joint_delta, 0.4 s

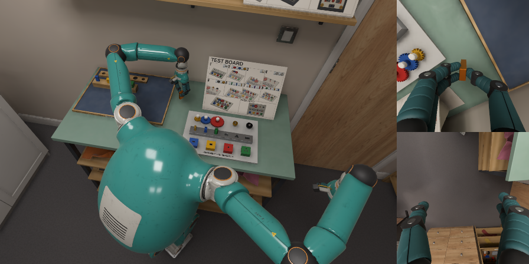R joints 104 141 -69 109 115 -99 -30, 272 -555 1013, 0 0 -100, 89 46 0, 126, tips 0 -75 146, 12 74 147, -12 74 147. L joints 123 86 -85 113 -73 88 135, 468 266 922, -2 0 -100, 15 99 0, 7, tips 0 12 145, 12 -12 147, -12 -12 147. Torso joints 370. Base. Camera -256 -343 1824, 50 33 -80, 60 -79 5

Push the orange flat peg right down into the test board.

R500500497501500502500500i500500500m500500500 L515326526474503491491493t500487494i500510496m500510496 T501 B500500500
